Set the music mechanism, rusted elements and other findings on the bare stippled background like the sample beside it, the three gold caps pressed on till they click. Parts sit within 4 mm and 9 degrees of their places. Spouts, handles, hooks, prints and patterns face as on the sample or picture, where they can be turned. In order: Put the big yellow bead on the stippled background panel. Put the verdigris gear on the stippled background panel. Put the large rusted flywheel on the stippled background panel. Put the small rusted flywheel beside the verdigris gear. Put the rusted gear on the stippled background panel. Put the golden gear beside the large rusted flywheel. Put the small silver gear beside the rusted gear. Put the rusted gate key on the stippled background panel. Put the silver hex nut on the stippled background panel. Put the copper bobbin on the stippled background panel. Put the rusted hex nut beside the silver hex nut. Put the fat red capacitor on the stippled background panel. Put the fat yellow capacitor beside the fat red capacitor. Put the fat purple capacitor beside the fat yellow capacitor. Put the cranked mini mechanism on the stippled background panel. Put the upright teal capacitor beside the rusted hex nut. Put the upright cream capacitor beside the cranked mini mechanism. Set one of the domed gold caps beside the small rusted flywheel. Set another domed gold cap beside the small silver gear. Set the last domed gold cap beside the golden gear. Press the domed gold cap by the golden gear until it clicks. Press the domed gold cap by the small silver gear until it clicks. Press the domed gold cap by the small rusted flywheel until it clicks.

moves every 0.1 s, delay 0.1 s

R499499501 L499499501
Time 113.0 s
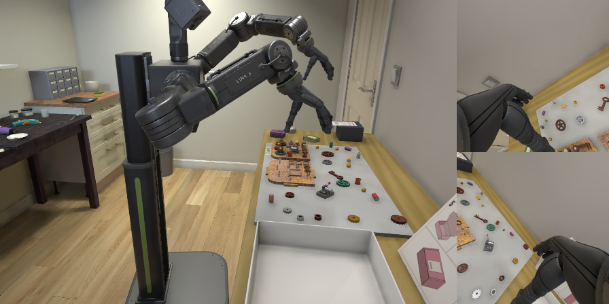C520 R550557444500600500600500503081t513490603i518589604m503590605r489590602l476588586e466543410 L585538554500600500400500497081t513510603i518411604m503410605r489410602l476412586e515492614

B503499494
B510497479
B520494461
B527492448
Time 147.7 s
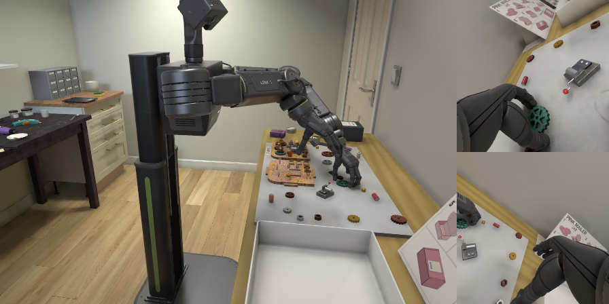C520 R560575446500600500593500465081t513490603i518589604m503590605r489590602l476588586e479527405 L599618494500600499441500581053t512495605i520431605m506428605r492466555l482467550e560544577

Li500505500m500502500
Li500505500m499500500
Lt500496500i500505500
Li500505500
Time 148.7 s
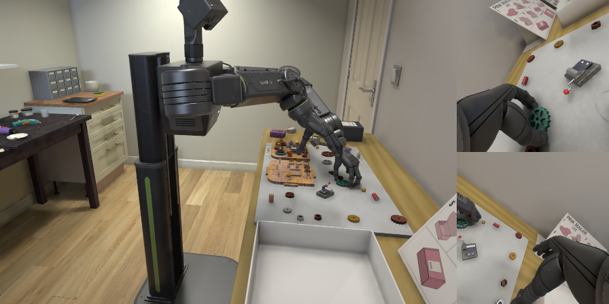C520 R560575446500600500593500465081t513490603i518589604m503590605r489590602l476588586e479527405 L600618494500600499441501581044t512490605i521438606m506428605r492466555l482467550e560544577

Lt501490499i499508498m500505500r500500497l500500498
Lt502488498i499509498m500505499
Ll501500498
L499499502t501488498i499511498m500504499r500500498l501499498
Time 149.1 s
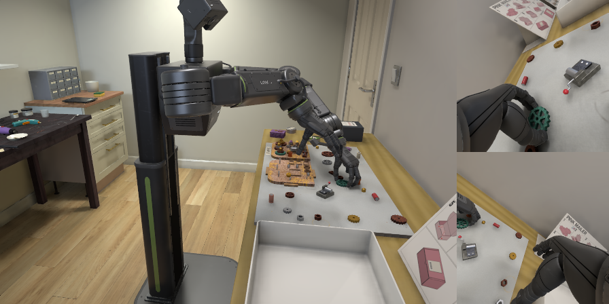C520 R560575446500600500593500465081t513490603i518589604m503590605r489590602l476588586e479527405 L599618494500600499441500581040t512487604i520438606m506433605r492466553l482467548e560544577

L498493502r500500498
L495485503
L489476503500499500500t502489499i498512498r500500498l500500498e500479506
L477471505e500474510
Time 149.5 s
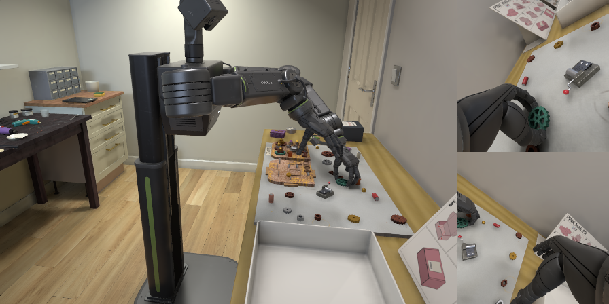C520 R560575445500600500593500465081t513490603i518589604m503590605r489590602l476588586e479527405 L599616495500600500441500581038t511487604i521438606m506436604r492466551l483466546e561541579

L463470507500498500500
L451474510t503488499r499499498l500500498
L442478511500498500500
L436483512
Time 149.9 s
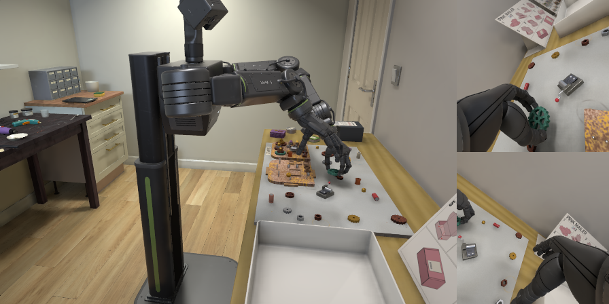C520 R560575445500600500593500465081t513490603i518589604m503590605r489590602l476588586e479527405 L587607497500600500440501580038t512487604i520438606m506436604r492466549l482466544e560532585

L433488512500498501500e498491514
L433493513r500499499l500499499e498495508
L434498513501498501500
L439503512
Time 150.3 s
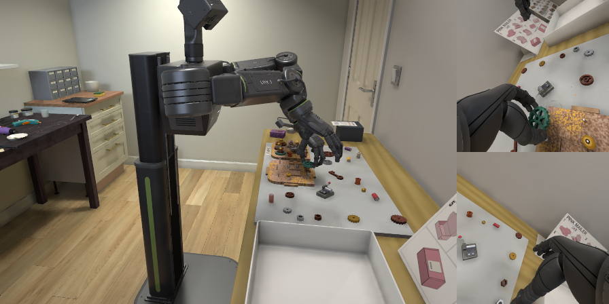C520 R560575446500600500593500465081t513490603i518589604m503590605r489590602l476588586e479527405 L565603501500600499438501578038t512487605i520438606m506436604r491465547l482466543e560530590

L447507510500498501500
L459511508
L472515506500498500500
L483514504e502510493
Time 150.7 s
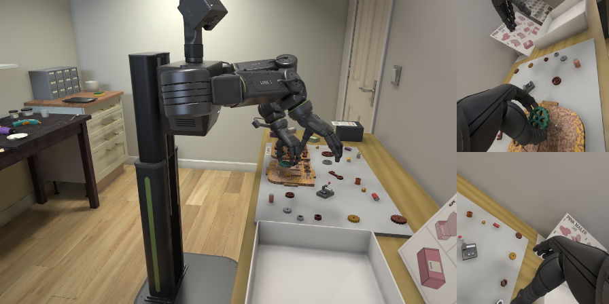C520 R560575446500600500593500465081t513490603i518589604m503590605r489590602l476588586e479527405 L549605504500600499436500577038t512487605i520438606m506436604r491464547l482465543e560533589

hold
hold
hold
hold
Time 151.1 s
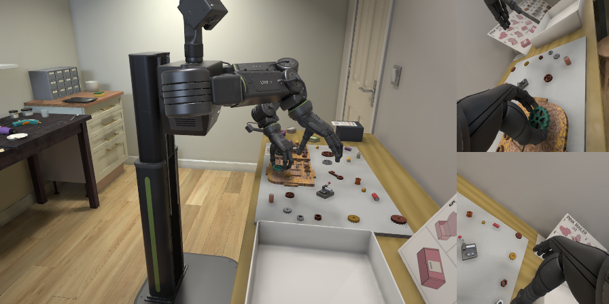C520 R560575446500600500593500465081t513490603i518589604m503590605r489590602l476588586e479527405 L545608505500600500436500576038t512487605i520438606m506436604r491464547l482465543e560536587

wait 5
L500500500500498500500
L500501499500497500500
L500502499
L499503500
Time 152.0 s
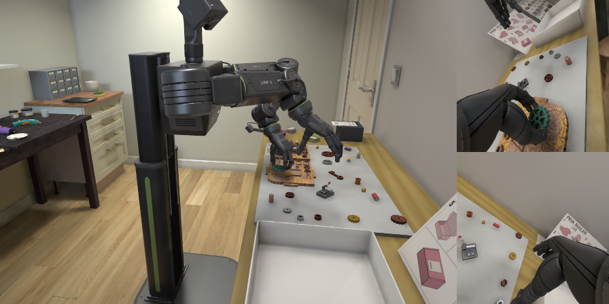C520 R560575446500600500593500465081t513490603i518589604m503590605r489590602l476588586e479527405 L545608505500600500434500575038t512487605i520438606m506436604r491464547l482465543e560536586

L499503501
L499503501
L499505501
L499507501
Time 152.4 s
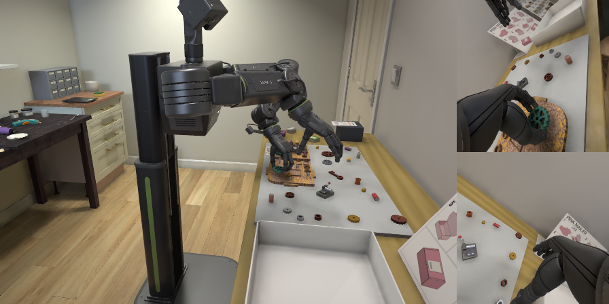C520 R560575446500600500593500465081t513490603i518589604m503590605r489590602l476588586e479527405 L545610504500600500434500575038t512487605i520438606m506436604r491464547l482465543e561538586

L499510501
L499512501
L499512501
L499509501
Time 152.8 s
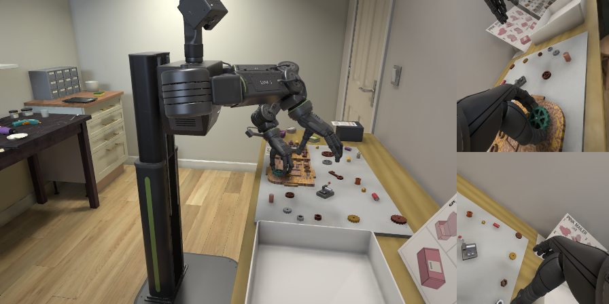C520 R560575446500600500593500465081t513490603i518589604m503590605r489590602l476588586e479527405 L545614504500600500434500575038t512487605i520438606m506436604r491464547l482465543e561541585

L499505501
hold
hold
L500501501t501491499i499508499
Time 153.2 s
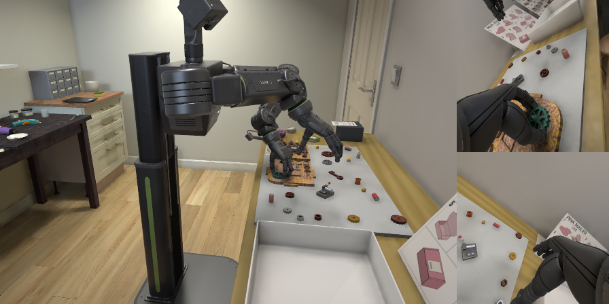C520 R560575446500600500593500465081t513490603i518589604m503590605r489590602l476588586e479527405 L545615504500600500434500575038t512487605i520438606m506436604r491464547l482465543e561542585

Lt500497500i500503500
Lt500501500i500499500m500499500
L499500502t500501500i500499500m500498500
L500493502t500502500i500498500m500497500
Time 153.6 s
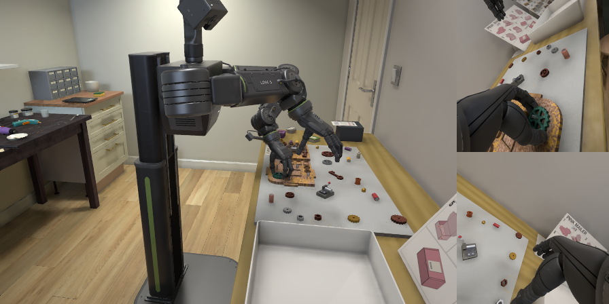C520 R560575446500600500593500465081t513490603i518589604m503590605r489590602l476588586e479527405 L545615504500600500434500575040t512489605i520437606m506435604r491464547l482465543e561542585

L502485505500502500500t500502500i500497500m500497500
L511479513500505500500t501505500i500493500m500494501r500500501l500500501e498476521
L521478524500508500500t501508500i500488499m500491501r500502503e495470537
L533481536500509500500t501506500i500491499m500493501r500501505l500501503e490470549
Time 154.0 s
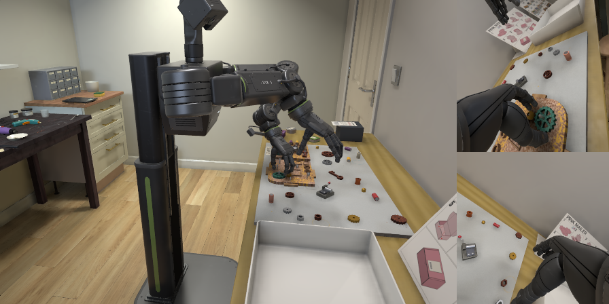C520 R560575445500600500593500465081t513490603i518589604m503590605r489590602l476588586e479527405 L549610508500600500437500578052t512494605i520429606m506428605r492465548l482465543e560536591

L540485544500509500500m500497500r500501503l501503504e485472555
L544490548500508500500r500500502l501502505
L546493548500507500500r500500502
L546496548500506500500i500501500e480489544
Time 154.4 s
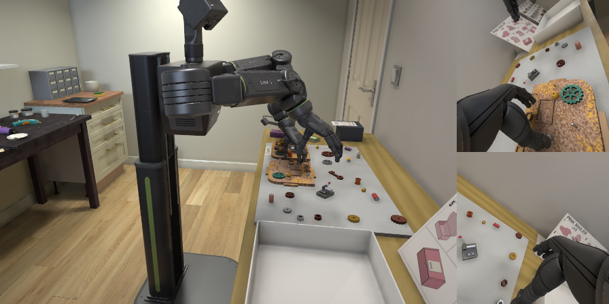C520 R560575446500600500593500465081t513490603i518589604m503590605r489590602l476588586e479527405 L563606523500600500445500584060t513497605i520424605m506425605r492466552l482468548e555528610

L546497548500506500500r500500502l500500501e480500542
L546499549500506500500t500499500r500500502l500500501e481509539
L546500549500506500500e482515535
L546502549500507499500e485514527
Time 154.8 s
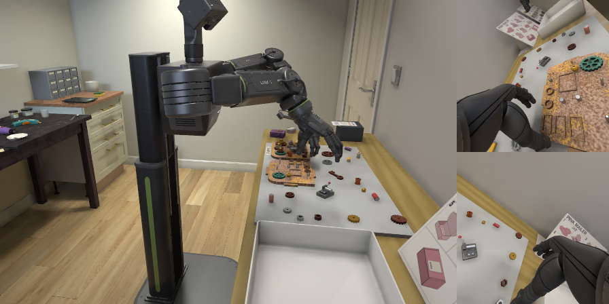C520 R560575446500600500593500465081t513490603i518589604m503590605r489590602l476588586e479527405 L580606539499600500451500587059t513497605i520425605m506425605r492466555l482468550e548529624

L545503549500507499500r500500501e488517521
L545503548500507499500
L545505548501507500500
L543506546500508500500
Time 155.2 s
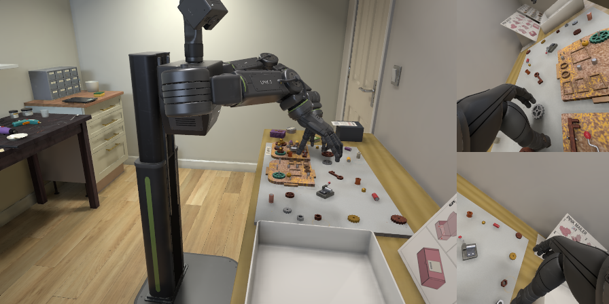C520 R560575446500600500593500465081t513490603i518589604m503590605r489590602l476588586e479527405 L596607555500600500458500591058t513496605i520425605m506425605r492466555l482468550e544535630

L540507543500509500500
L531510534500508499500
L522511524500507499500
L511509513
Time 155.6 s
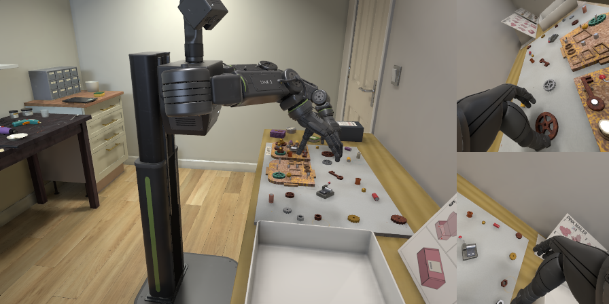C520 R560575446500600500593500465081t513490603i518589604m503590605r489590602l476588586e479527405 L608610567499600499467500594058t513496605i520425605m506425605r492466555l482468550e545543630

hold
hold
hold
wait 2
L497502497t500502500i500498500m500497500
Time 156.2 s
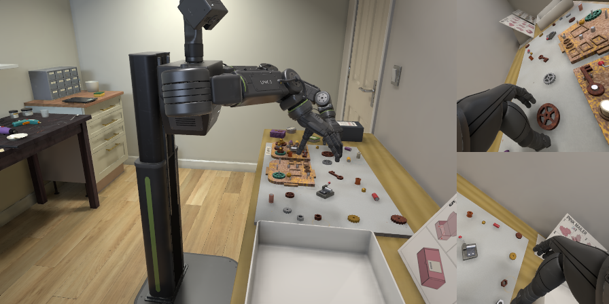C520 R560575446500600500593500465081t513490603i518589604m503590605r489590602l476588586e479527405 L609611569500600499468500595058t513496605i520425605m506425605r492466555l482468550e545544630

L495506494
L494511493
L495514495e504504495
L497514497
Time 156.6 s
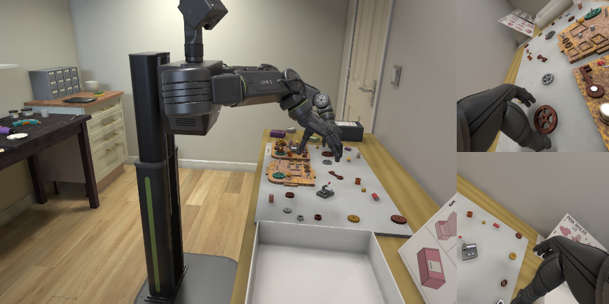C520 R560575446500600500593500465081t513490603i518589604m503590605r489590602l476588586e479527405 L608615567500600500468500595062t513498605i520423605m506423605r492466555l482468550e545546629

L498511499
L498508499
L499505500
L499503500
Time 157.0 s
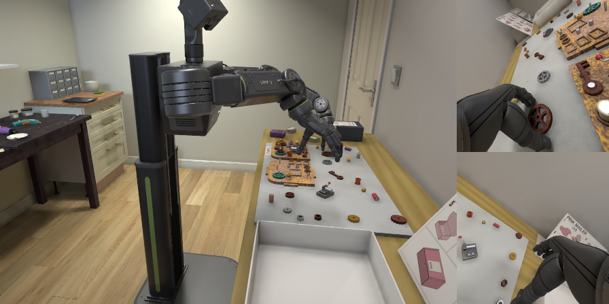C520 R560575446500600500593500465081t513490603i518589604m503590605r489590602l476588586e479527405 L608618566500600500468500595062t513498605i520423605m506423605r492466555l482468550e546546628

hold
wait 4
L499501500m499500501
hold
hold
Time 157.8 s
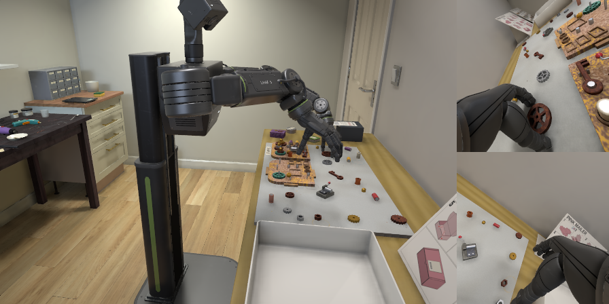C520 R560575446500600500593500465081t513490603i518589604m503590605r489590602l476588586e479527405 L608618566500600499468501595062t513498605i520423605m505423605r492466555l482468550e546547628

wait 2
Lt500496500i500506500m500505500
L499501501501500500500
Li500506500
Lt500496500i500506500m500505500
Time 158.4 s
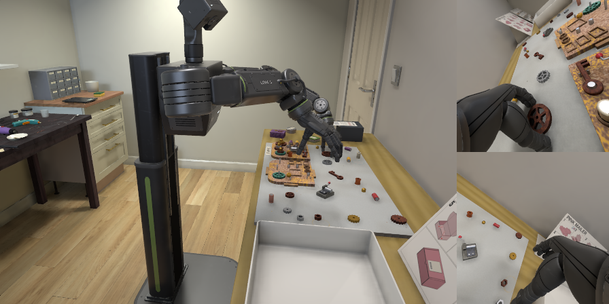C520 R560575446500600500593500465081t513490603i518589604m503590605r489590602l476588586e479527405 L608618566500600499468501595057t513496605i520429605m505424605r492466555l482468550e546547628

Lt500496500i500505500
Lt500496500i500505500m500502500
Lt500496500i500505500m500500501
Lt500499500i499500500
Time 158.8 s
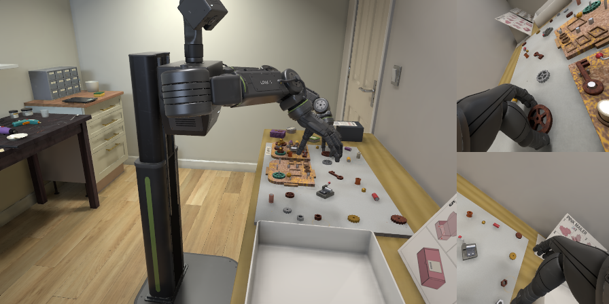C520 R560575446500600500593500465081t513490603i518589604m503590605r489590602l476588586e479527405 L608618566500600500468500595052t513494605i521434605m505424605r492466555l482468550e546547628

Lt500496500i499502500m500503500
Lt500491500i499504500m500506500r500500498l500499499
Lt501488499i500506499m500508499l501500498
Lr500500497l501500498
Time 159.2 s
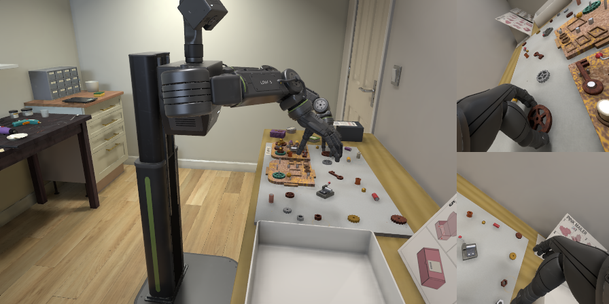C520 R560575446500600500593500465081t513490603i518589604m503590605r489590602l476588586e479527405 L608618566500600500468500595050t512492605i520434605m505425605r492466554l482467549e546547628

L499499501t501488499i499509499l501500498
L499493500t501488499i499510499m500503500r500500498l500500498
L496486498500501500500t501488499i499511499m500503500r500500498l500500498
L490477495500502500500t501488499i499512499r500500498l500500498
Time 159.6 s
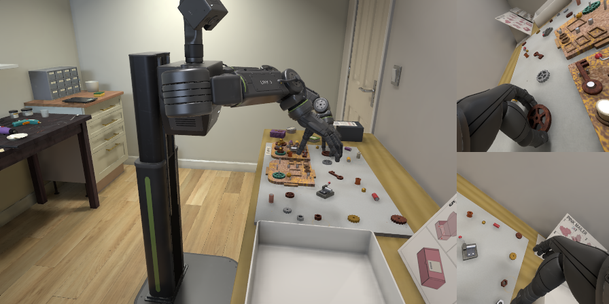C520 R560575446500600500593500465081t513490603i518589604m503590605r489590602l476588586e479527405 L607617566500600500468500595045t512490604i520434605m505432605r492466551l482467546e546546629

L480473489
L469472483500502500500r500500498l500499498e491480510
L458474477500503500500e491477510
L450478473
